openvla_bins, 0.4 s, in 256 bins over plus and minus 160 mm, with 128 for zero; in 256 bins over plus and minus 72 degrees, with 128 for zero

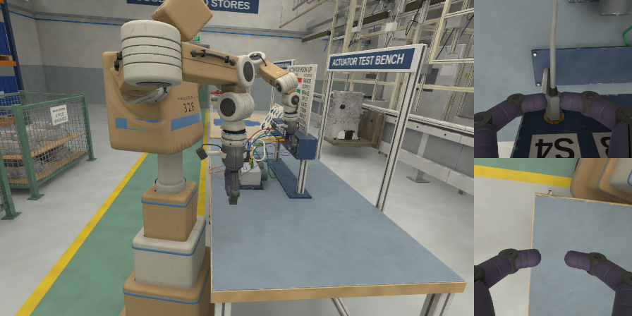R -17 105 664, -6 95 32, -18 -32 93, 22, tips 0 -20 130, 0 19 131. L 244 -30 1197, 5 94 33, -10 -32 94, 9, tips 0 13 129, 0 -12 129. Base. Camera 550, 5 -95 -32

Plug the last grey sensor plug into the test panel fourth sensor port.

128 128 128 128 128 128 45 128 128 128 128 128 128 128 128 128 128 128 128 26 128 141 136 128 110 139 128 128 128
